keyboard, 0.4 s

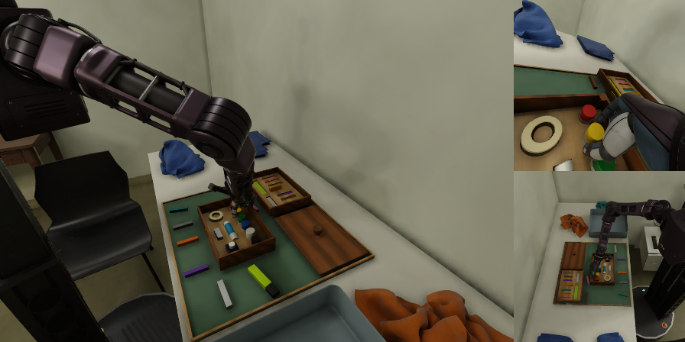R -79 528 670, -25 96 9, 35 0 94, 25, tips 13 13 105, 12 64 105, 5 37 54, -8 35 49, -18 35 44. Base. Camera 573, -1 49 87, 100 3 0

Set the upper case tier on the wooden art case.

> r12 z20 thumb 0 -12 0 index 0 13 0 middle 0 0 4 ring 0 -1 4 little 0 -1 3
